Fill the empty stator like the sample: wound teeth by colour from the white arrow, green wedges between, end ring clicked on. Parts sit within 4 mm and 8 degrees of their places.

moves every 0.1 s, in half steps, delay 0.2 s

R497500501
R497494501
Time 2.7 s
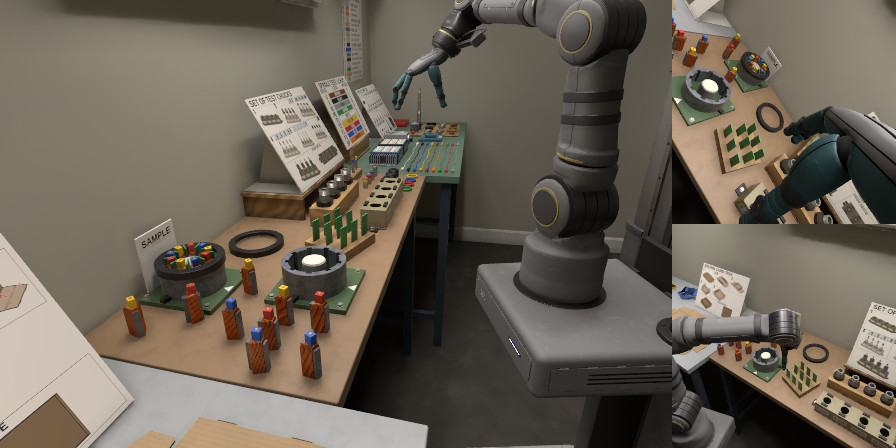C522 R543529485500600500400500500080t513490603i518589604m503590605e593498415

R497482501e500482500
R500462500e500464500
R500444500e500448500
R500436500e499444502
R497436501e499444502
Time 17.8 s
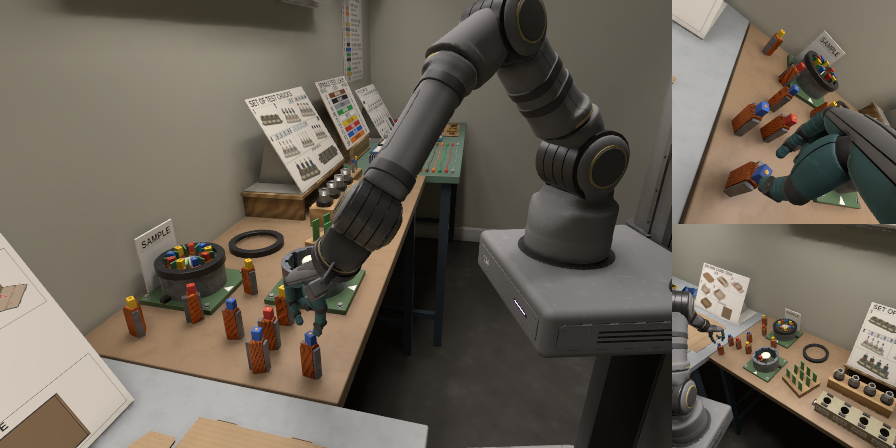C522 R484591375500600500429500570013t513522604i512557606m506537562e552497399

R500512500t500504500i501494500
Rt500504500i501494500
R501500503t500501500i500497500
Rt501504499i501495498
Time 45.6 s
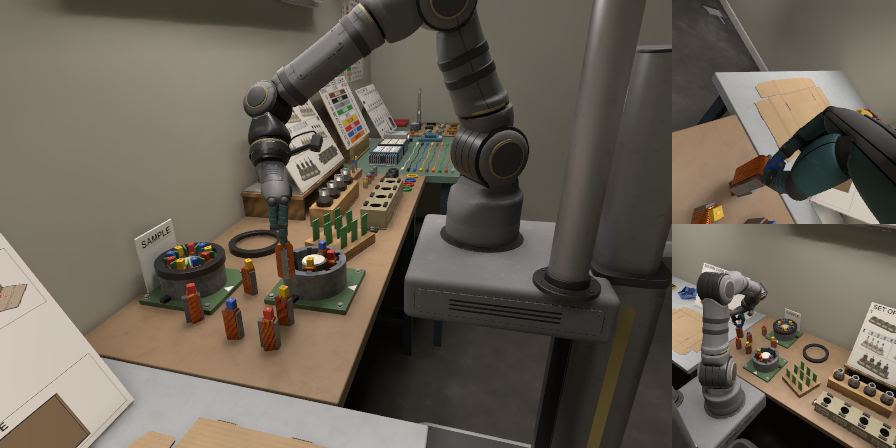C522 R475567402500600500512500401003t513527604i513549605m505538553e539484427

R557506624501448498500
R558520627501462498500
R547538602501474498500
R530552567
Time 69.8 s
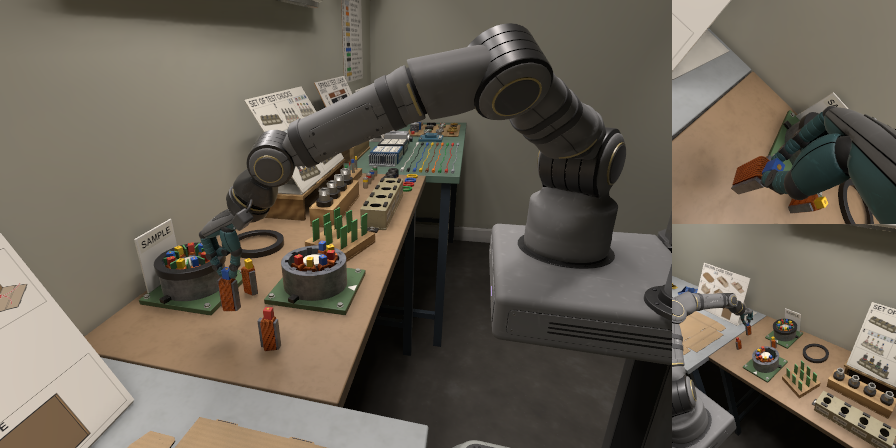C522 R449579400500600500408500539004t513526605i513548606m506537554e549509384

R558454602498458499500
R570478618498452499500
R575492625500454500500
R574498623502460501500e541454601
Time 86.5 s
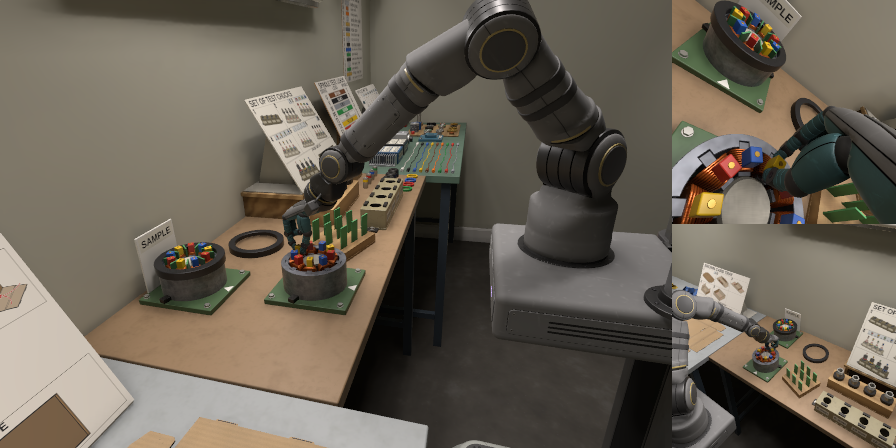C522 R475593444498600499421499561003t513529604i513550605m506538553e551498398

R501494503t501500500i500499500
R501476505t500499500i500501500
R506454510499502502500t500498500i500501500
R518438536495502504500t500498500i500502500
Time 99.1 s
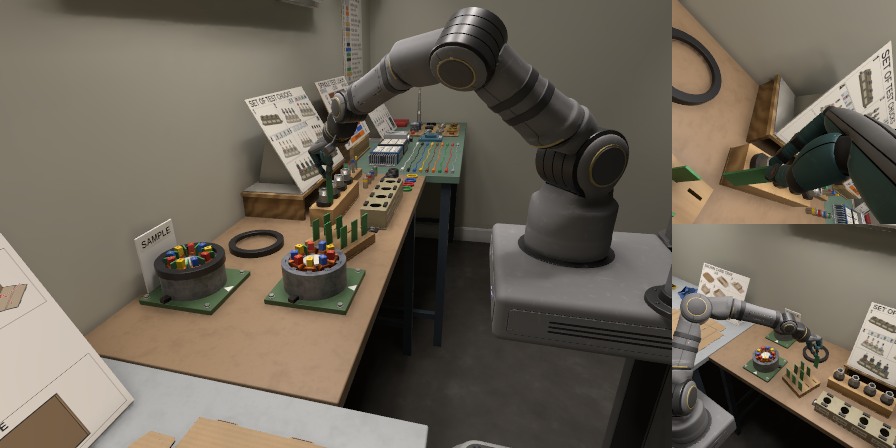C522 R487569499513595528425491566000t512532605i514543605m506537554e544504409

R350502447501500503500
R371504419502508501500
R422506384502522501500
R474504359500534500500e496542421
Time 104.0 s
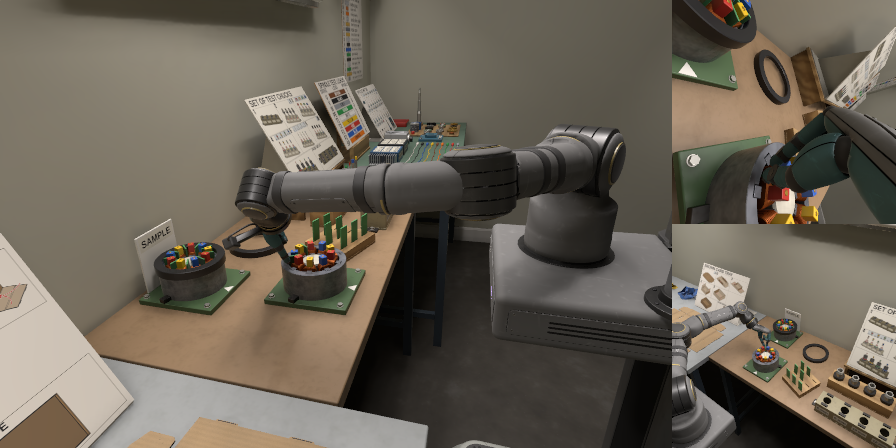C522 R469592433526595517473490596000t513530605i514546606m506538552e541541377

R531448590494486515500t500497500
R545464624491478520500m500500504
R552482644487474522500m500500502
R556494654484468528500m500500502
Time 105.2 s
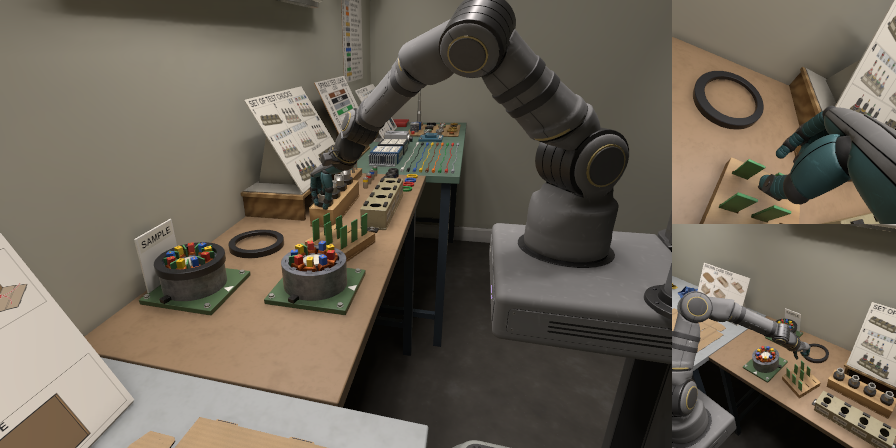C522 R487583485487599490438499578013t513522604i513558605m506536562e549497416

R505530519494492506500
hold
hold
hold
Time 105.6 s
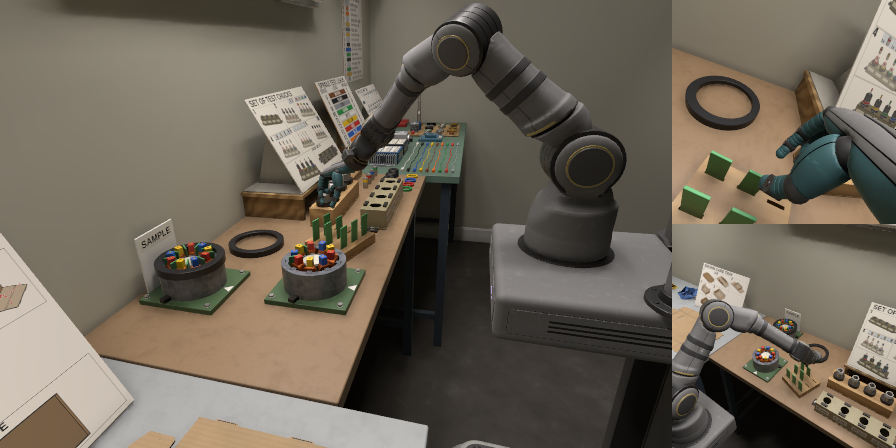C522 R489588495479596480429498570013t513522604i513558605m506536562e550500431

hold
hold
hold
R499502497
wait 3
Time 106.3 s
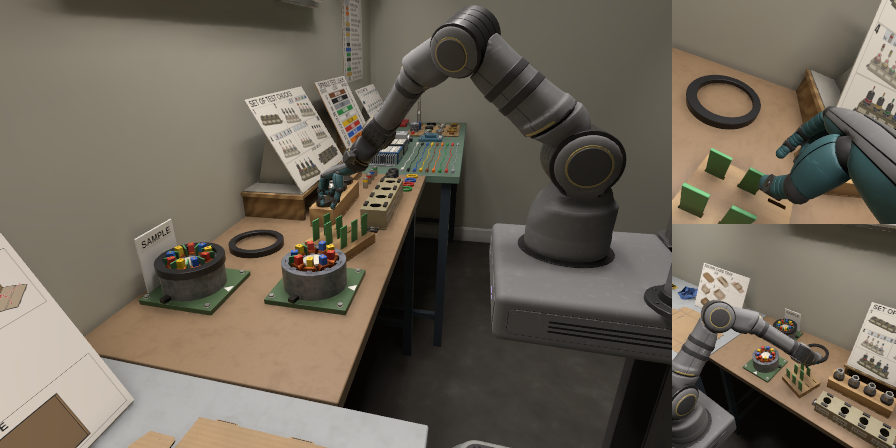C522 R489588496478595480428499570013t513522604i513558605m506536562e550500432

hold
R501512503t500505500i500496500
R502524504
R502534504t500505500i500495500
R502532504t499504500i500495500
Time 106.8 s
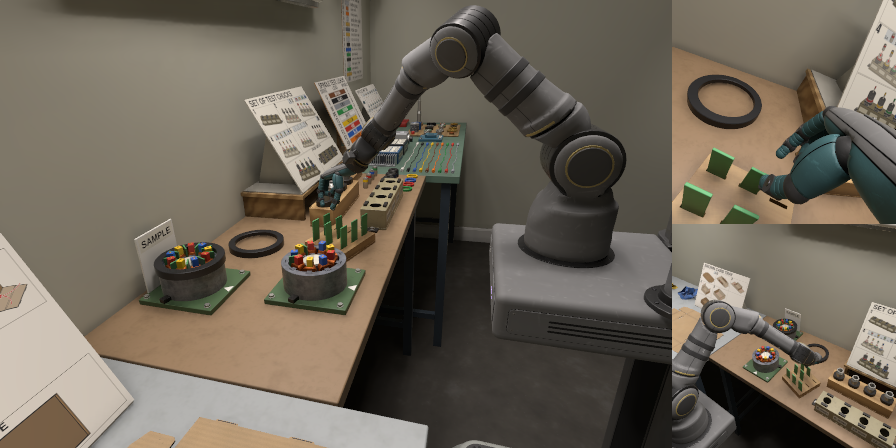C522 R489589495478595480428499570011t513522605i513557605m506536562e550500432

R502520504503502499500t500504500i501495500
R502510501t500504500i501495500
Rt500505500i501495500
R498500499500500500500t500505500i500495500
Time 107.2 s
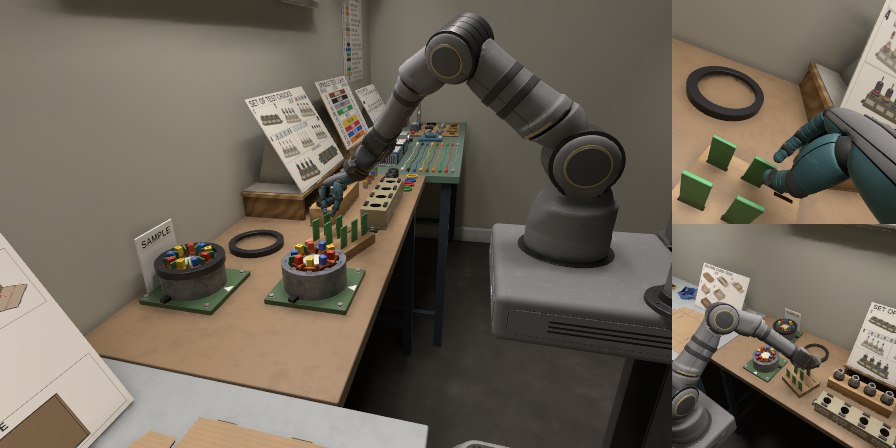C522 R490594496478596480429498570002t513529605i513550605m506536562e548502434

Rt500505500i500495500
Rt500505500i501495500
Rt500504498i501496498
Rt501507496i502492496m500500498
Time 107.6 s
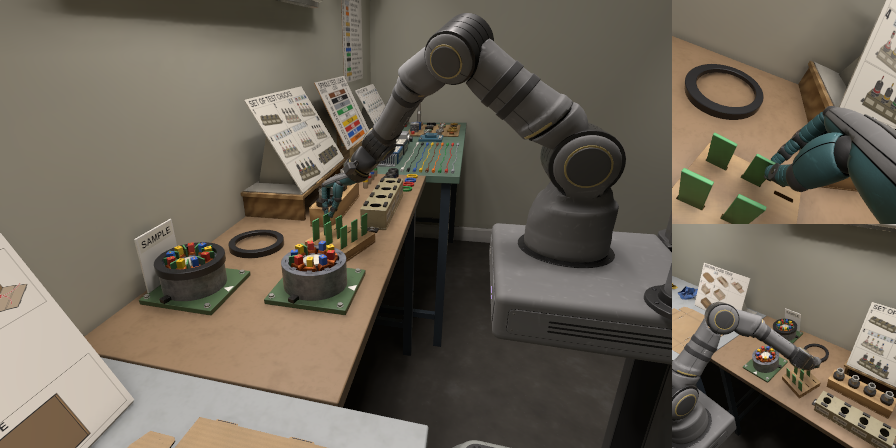C522 R490594496478596481429498570000t513533605i513546606m506536562e548502433

R500496500t501508496m500500497
R500486500t501512497i501491497
R500466500t501511497m500500497
R500444500i501490497m500500497
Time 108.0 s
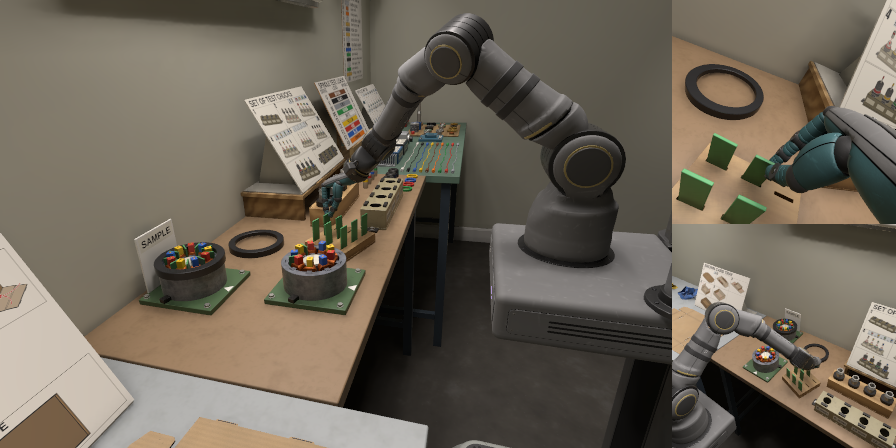C522 R490594496478596481429498570000t513533604i515544605m506536560e548502433

R502418501
R501398498500498500500m500500497
R497388485500490500500
R495392465500478500500
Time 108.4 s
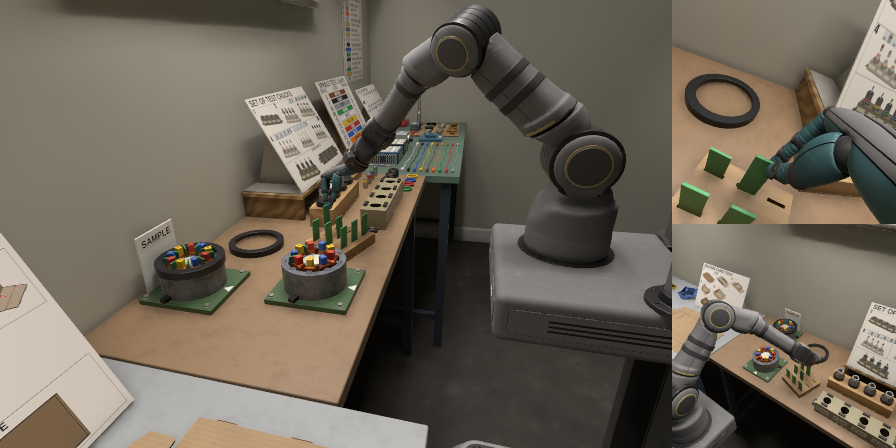C522 R490586496478596481429498570000t512534605i514545606m506536557e551499431

R490420427498456499500m500501498
R486454394498440499500e530474476
R481482363498434499500
R478496348500440500500
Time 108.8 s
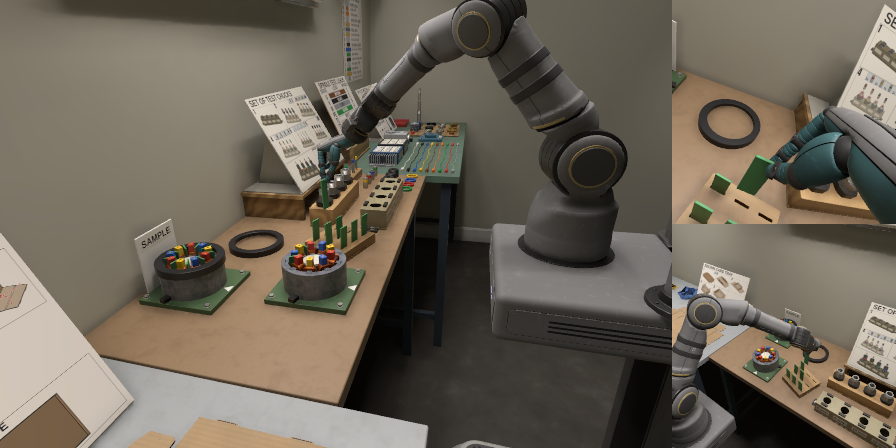C522 R489569490480596479422498562000t512534605i514545606m506537554e558492427

R479500343500456500500
R481504352500474500500
R486518385498488499500
R492532423498494499500
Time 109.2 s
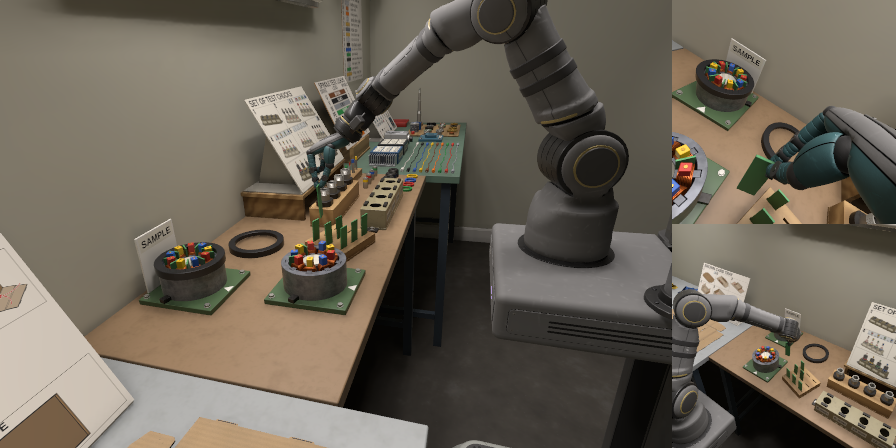C522 R486567466489596473405498532000t512534605i514545606m506537553e563488422

R496530463
hold
hold
hold
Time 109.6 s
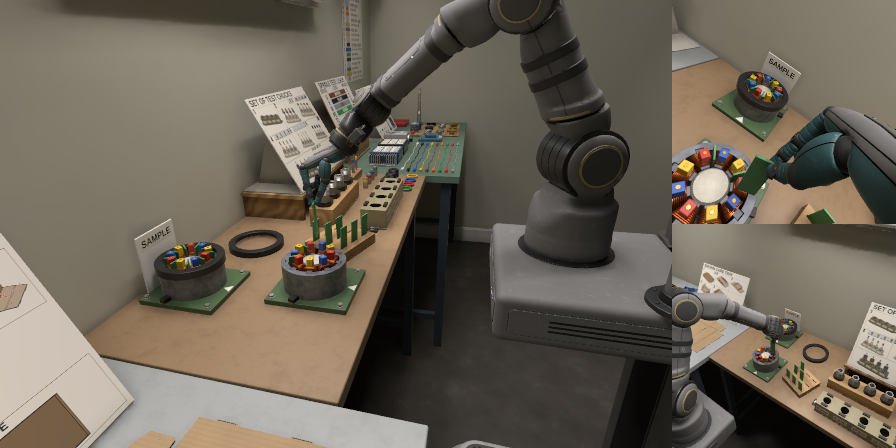C522 R484571451491596472404499526000t512534605i514545606m506537553e566486418

hold
R501506503497506505500
R502514504496510511500
R503528502t502509497m500500499
R502538504499506506500
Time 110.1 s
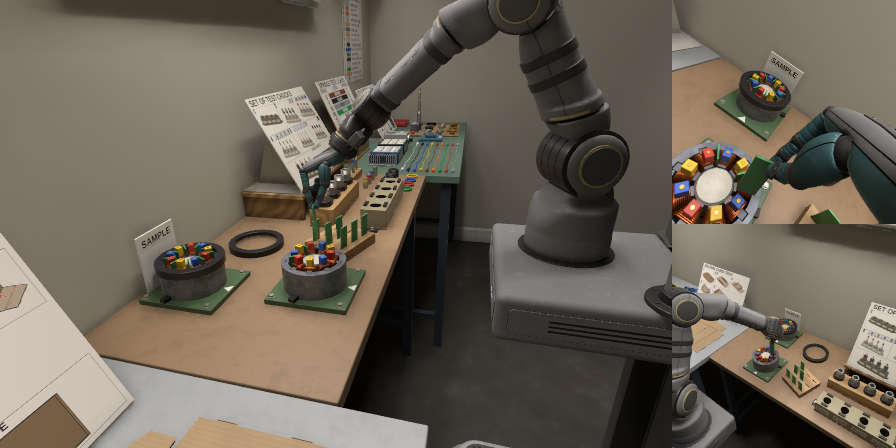C522 R484572450491596472404498527000t512534605i514545606m506537553e566486418

R500542500
R499542502
R499544502
R501550503
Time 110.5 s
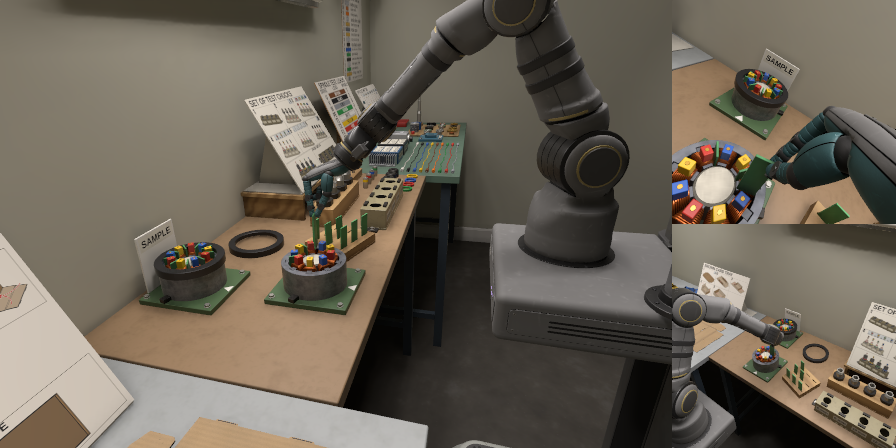C522 R484577450485595471405494531000t513534605i514545606m506537553e564487420

R501554503
R501556503e462526501
R501548503
R501538503
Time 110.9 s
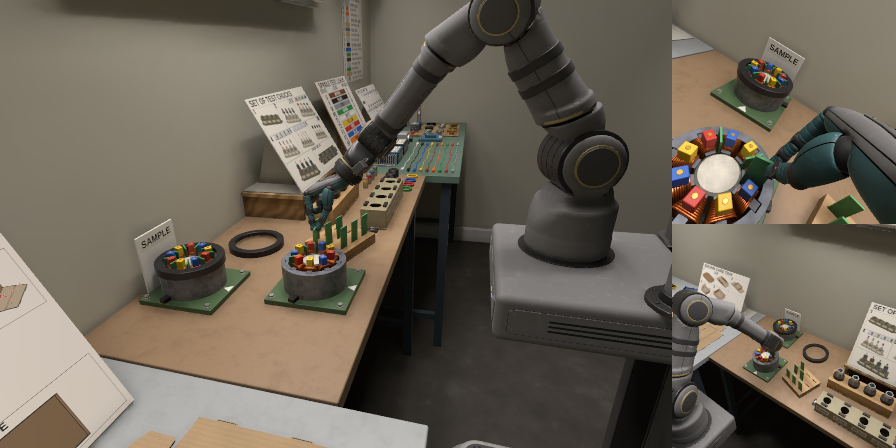C522 R484585450485595471405494531000t513534605i514545606m506537552e560490421

R499522502
hold
hold
R500500500
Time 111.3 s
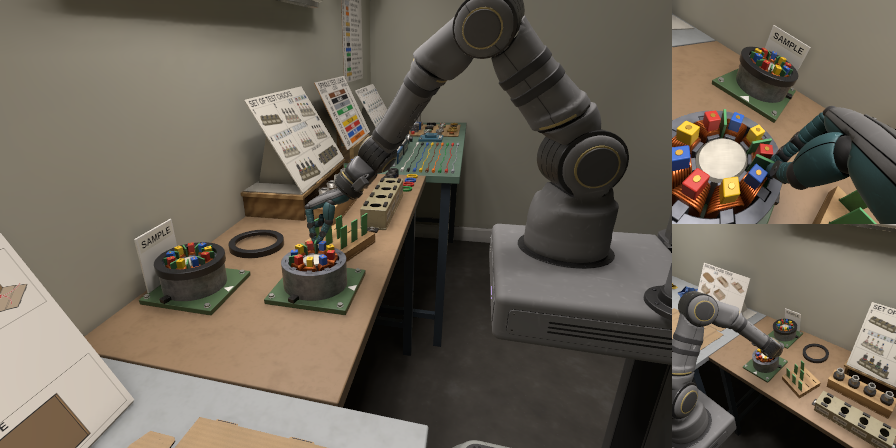C522 R484592451485595471405494531000t512535604i514545606m506537552e555493421

hold
hold
R499500502t502504499i501494498
R500500504t500499500i500499500
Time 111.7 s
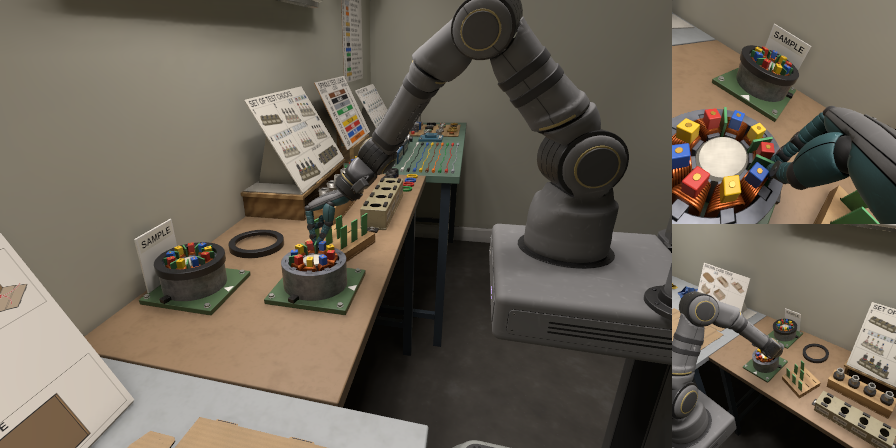C522 R484592451485595471405494531000t512535604i514545606m506537552e555493421

R500500507i500501500
R501498510t500499500i500502500
R503494511t500498500i500502500
R503486511t500498500i500503500
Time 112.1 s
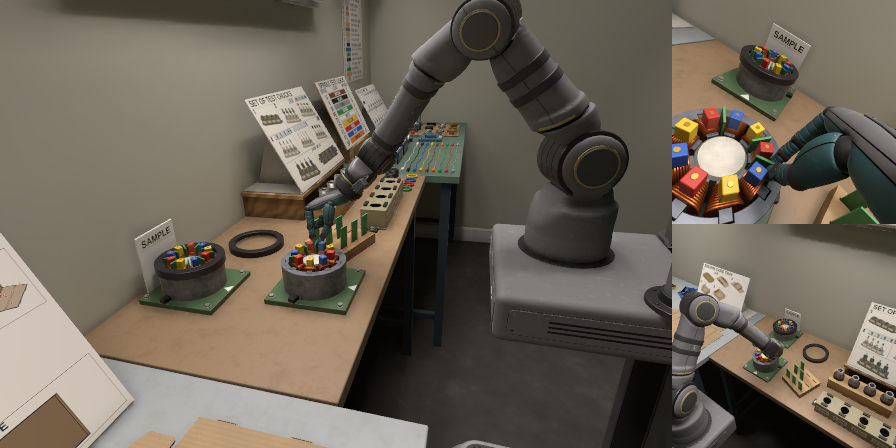C522 R484593451485595471405494531000t512533605i514546606m506537552e554494421

R500468507t500492499i499508499m500499504
R499448506501502498500t500490499i499510499m500499503
R496424511512508495500m500499506
R494414522524518491500t500495500m500500504
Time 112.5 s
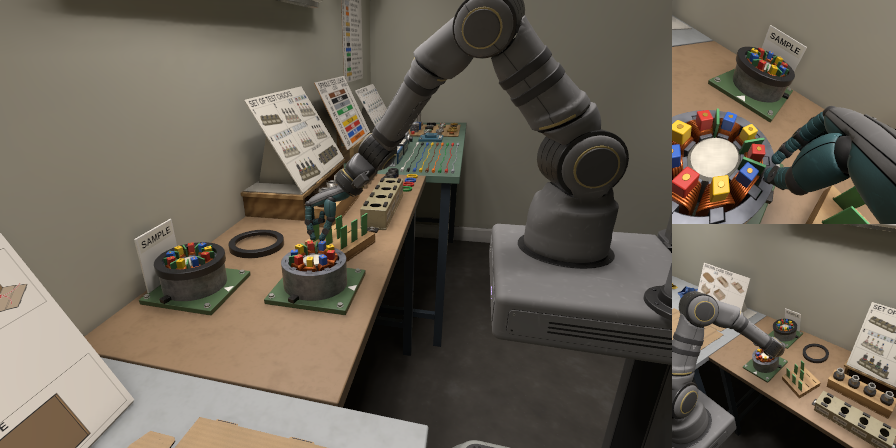C522 R484590453485595471405494531003t512528604i514551606m506537554e555493421

R491432539540532484500m500500505
R491462555552542479500m499500504
R498488573557548474500m500500502e455534392
R506500585560548473500i500499500m500500502e420574360
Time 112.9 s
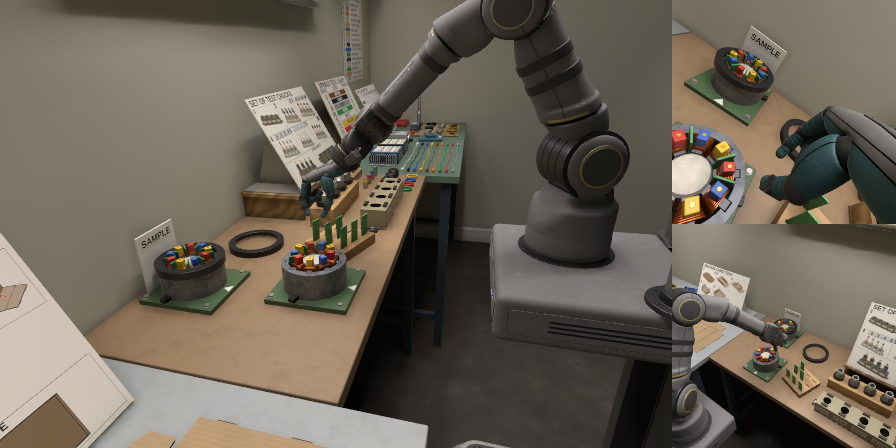C522 R484578457489599486409496541013t512522604i513558605m506536560e563487418

R515516585555542474500e406604363
R518538576546536476500e412616397
R515558553529524482500e431596443
R511564529e454564480
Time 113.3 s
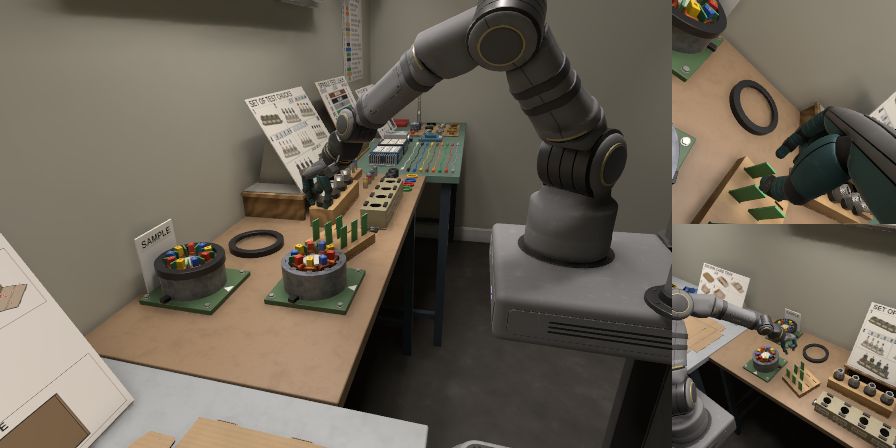C522 R486579471505598519421493561012t512521604i513557605m506536562e554496399

R506546513e476532497
Re490514501
hold
hold
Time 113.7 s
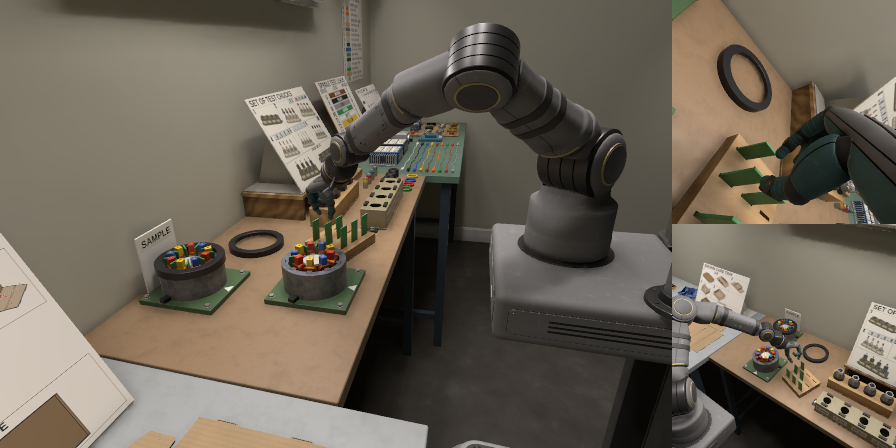C522 R488588477513596527426491567012t512521604i513557605m506536562e545508393

hold
hold
hold
R501500503
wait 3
R499512502501500498500t501502500i500498500
R499526502t501505500i500496500
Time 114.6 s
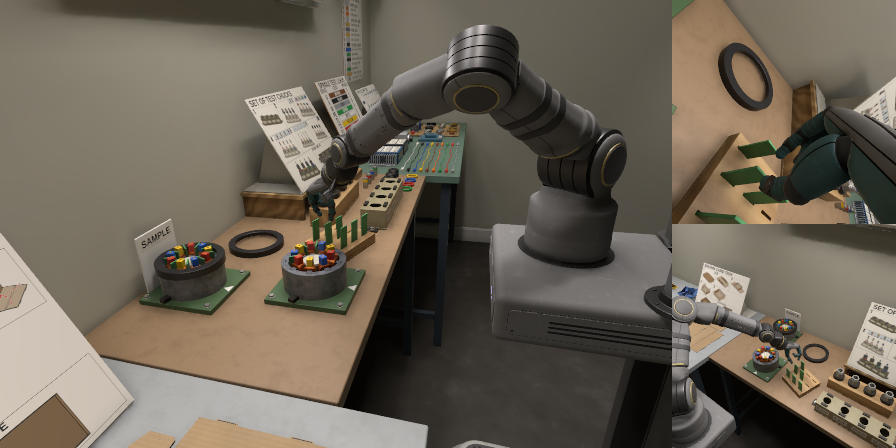C522 R488588477513595527426491567012t512521604i513557605m506536562e544509393

R499534502t500504500i500496500
R501532503502502501500t500504500i500496500
R501520503t500504500i500496500
Ri500495500
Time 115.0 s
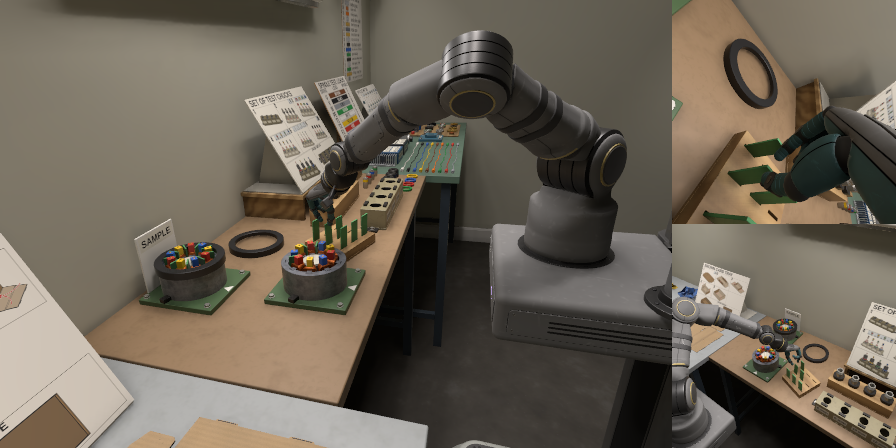C522 R488592477514595527426492567007t513525604i513554605m506536562e543510393

R500502500500500500500t500504500i501495500
Rt500504500i501495500
Rt500504500i501495500
Rt499504500i500495500
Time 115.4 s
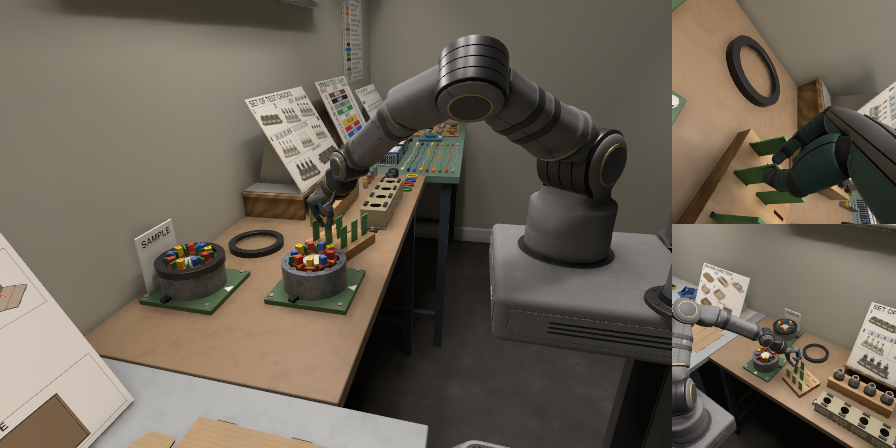C522 R488594477514595528426491567000t513530604i514548605m506536562e542512394

R501500503t499504500i500496499
Rt500501499i500497499
R501496503t501505498i501494498m500501498
R500488500t501508497i501492497m500500497
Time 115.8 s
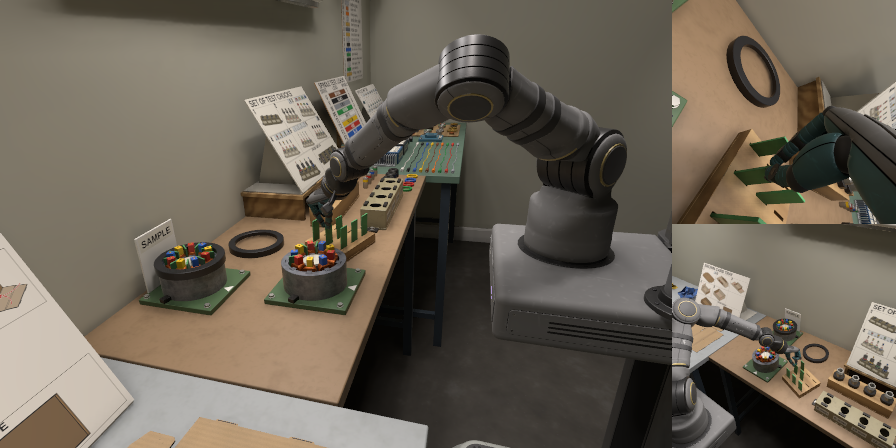C522 R488594477514595528426491567000t512532605i514545606m506536562e542511394

R500468500
R500446500i501492497m500500497
R500418500m500500497
R497400501
